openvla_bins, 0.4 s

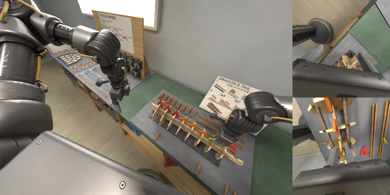R 374 227 525, 0 67 74, 64 -57 52, 24. L -124 24 528, 0 68 74, 19 -72 66, 110. Base. Camera 728, 0 -68 -74

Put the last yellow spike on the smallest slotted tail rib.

138 110 118 128 128 128 55 128 128 128 128 128 128 255 128 128 128
